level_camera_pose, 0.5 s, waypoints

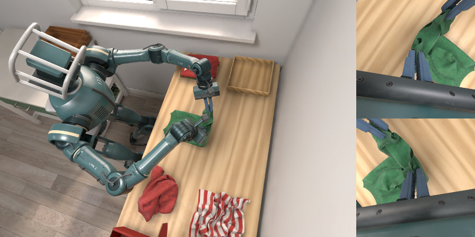R -13 867 347, 37 86 35, 69 0 -72, 6. L 25 864 453, 12 86 -49, -99 9 -8, 6. Base. Camera 1045, -13 89 43, 99 14 0
R497717337537586535569500428006 L506716363512586451401509492006 B500500500

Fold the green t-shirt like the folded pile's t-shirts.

R495718337536586535570500428007 L505717364511586451401509494007
